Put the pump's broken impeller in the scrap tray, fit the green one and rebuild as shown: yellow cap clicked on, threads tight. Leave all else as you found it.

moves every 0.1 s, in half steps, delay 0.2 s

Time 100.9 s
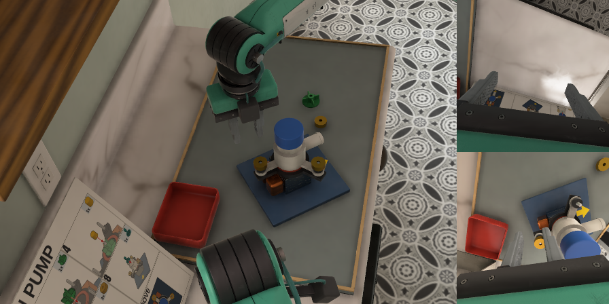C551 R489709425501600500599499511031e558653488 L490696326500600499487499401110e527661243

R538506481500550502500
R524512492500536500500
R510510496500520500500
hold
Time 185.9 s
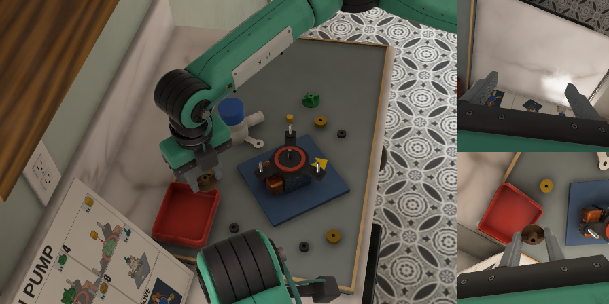C551 R466720410501600500594499534036e541659465 L490696326500600499487499401110e527661243

R472518490500538502500
R490508496500518502500
hold
hold
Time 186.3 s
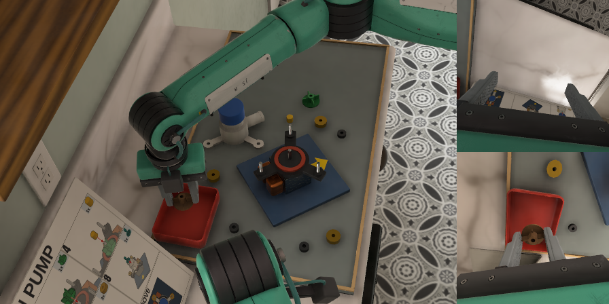C551 R458725407500600500600500502036e537662457 L490696326500600499487499401110e527661243

hold
R502498502
R502498504
hold
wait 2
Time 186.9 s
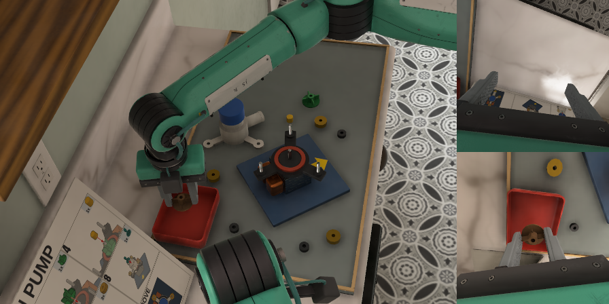C551 R458725407500600500600500503036e537662458 L490696326500600499487499401110e527661243

R504518504
R504538504
R502550504
R502550502
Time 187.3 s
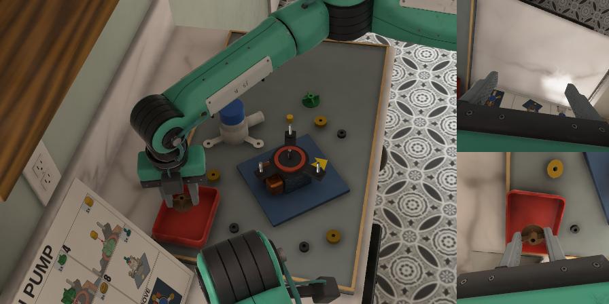C551 R459729408500600500600500503036e537664458 L490696326500600499487499401110e527661243

R504540502
R504526500
R502514500
R502504500500500502510
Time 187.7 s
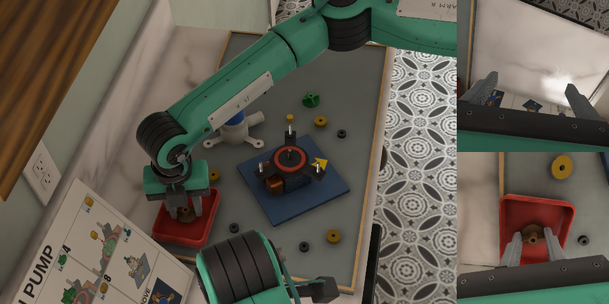C551 R459739408500600500600500503036e537669457 L490696326500600499487499401110e527661243

R502498500500500502508
R502498500500500500500
hold
hold
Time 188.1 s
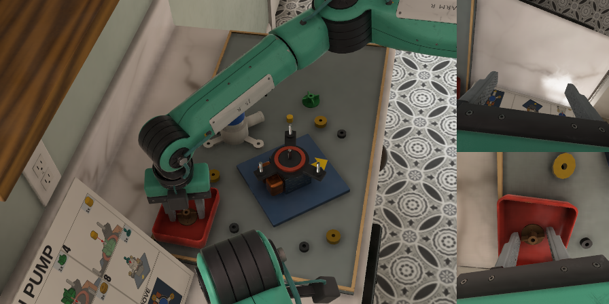C551 R458739408500600500600500503044e537669457 L490696326500600499487499401110e527661243

hold
R504498502
hold
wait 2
R502474500
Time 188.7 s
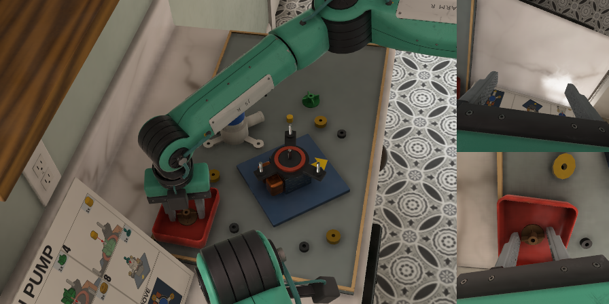C551 R458739408500600500600500503044e537669457 L490696326500600499487499401110e527661243

R504450502
R516440516
R533446534500498500506e517466540 Le498500504
R553450559500494500500
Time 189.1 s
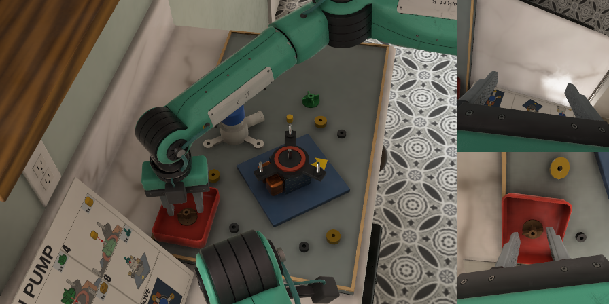C551 R460731409500600500600500503044e538665460 L490696326500600499487500401110e527661243

R571456579500492500500
R581458591500492500500
R583458593500492498500
R583458591500492498500
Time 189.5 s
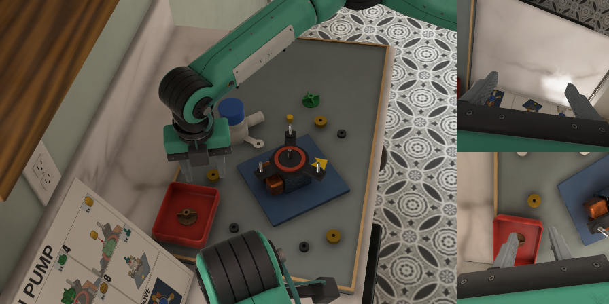C551 R474722424499600500600501508050e550658479 L490696326500600499487500401110e527661243

R581458589500492498500
R583464591500492498500
R585472593500492498500
R585494593500492498500
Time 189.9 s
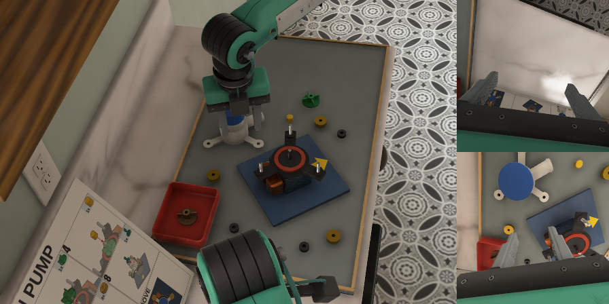C551 R492713443499600500599501514050e568655497 L490696326500600499487500401110e527661243

R583516593500492498500e595510559
R579540589500492500500e591516549
R575554581500492500500
R569554571500492498500
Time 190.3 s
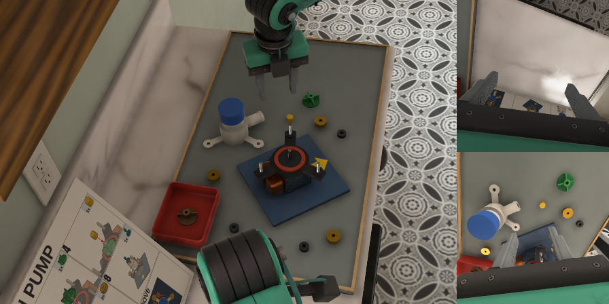C551 R510716463499600500598501520050e590657510 L490696326500600499487499401110e527661243

R559546561500494498500
R541532543500496500500
R526518524
R512506510502498500500
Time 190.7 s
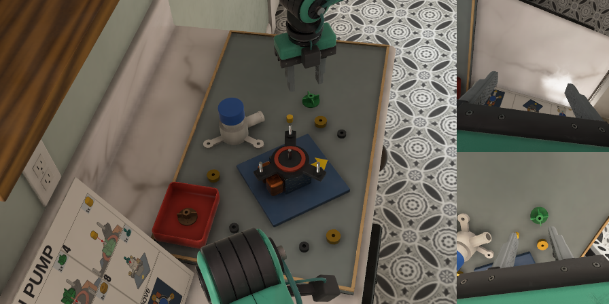C551 R522727476500600499597500524050e607661515 L490696326500600499487499401110e527661243

hold
hold
hold
hold
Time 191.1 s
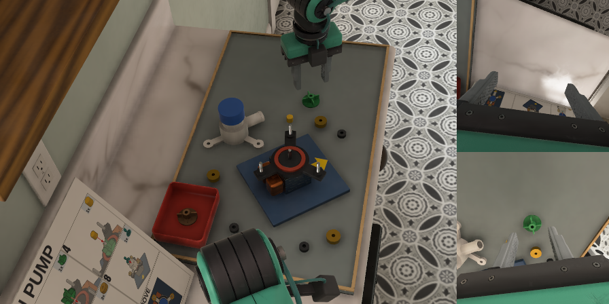C551 R524728477500600500597500525050e608662516 L490696326500600499487499401110e527661243

hold
R502496496
R502496494
hold
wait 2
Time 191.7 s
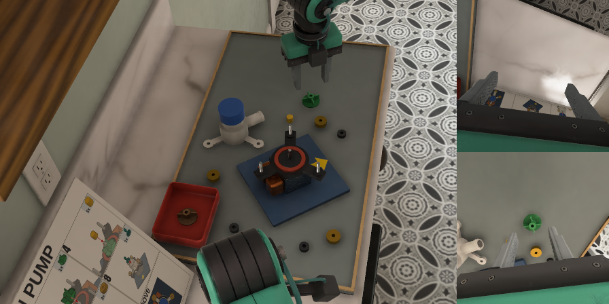C551 R524728477500600500597500525050e608662516 L490696326500600499487499401110e527661243

R502516498
R500536498
R500546498
R502544498
R504536498
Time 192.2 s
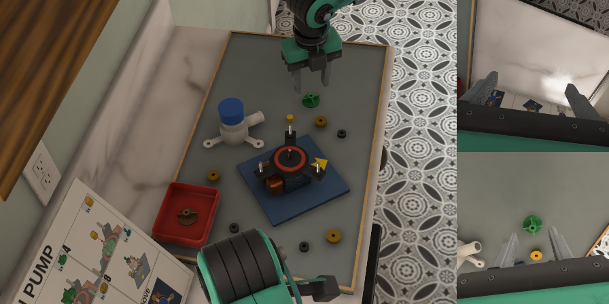C551 R523733477500600500597500525050e607663515 L490696326500600499487499401110e527661243

R504524498
R502510498
R500502498500500500460
R502500498500500500460
